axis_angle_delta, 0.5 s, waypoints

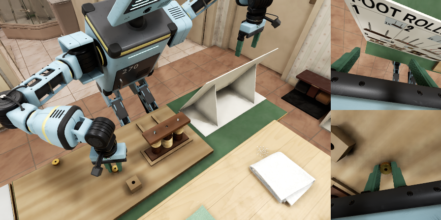R 485 -373 35, 0 1 -100, -56 -83 0, 25. L 483 343 252, 0 0 -100, 0 -100 0, 110. Base. Camera 900 -457 702, -56 44 -71, 64 77 -2

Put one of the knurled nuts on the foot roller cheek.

right position: 0.5 1.3 6.1; rotation: -0.02 0.01 1.00 6.9; gripper: 0.0
left position: 0.0 0.0 0.0
base: 0.0 0.0 0.0
